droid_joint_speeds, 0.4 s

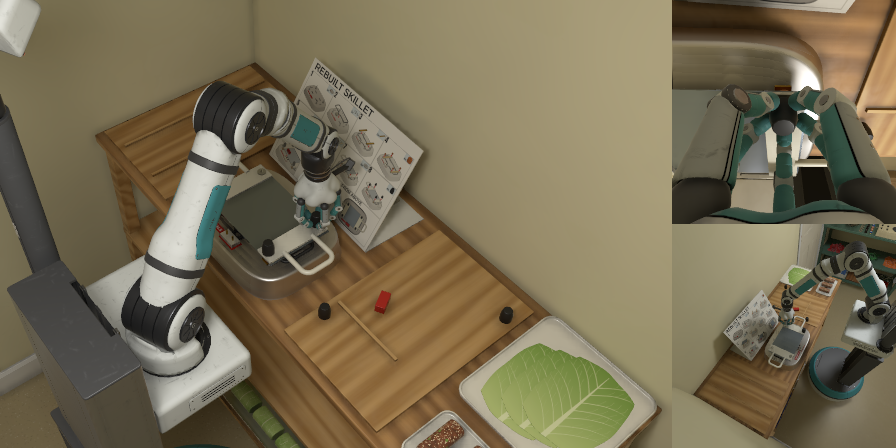R joints -20 34 106 0 41 163, 553 181 121, 0 0 -100, -80 -60 0, 25, tips 0 -21 147, 20 -6 147, 12 16 147, -12 16 147, -20 -6 146. Torso joints 774. Base. Camera -269 -794 1556, 44 49 -75, 77 -64 4

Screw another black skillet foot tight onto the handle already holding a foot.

[0.00, 0.00, 0.00, 0.00, 0.00, 0.09, 0.81, 0.000, -0.010, 0.001, 0.008, -0.003, 0.001, 0.006, 0.006, 0.001, -0.009, 0.007, 0.001, -0.010, -0.005, 0.001, 0.000, 0.000, 0.000, 0.000]
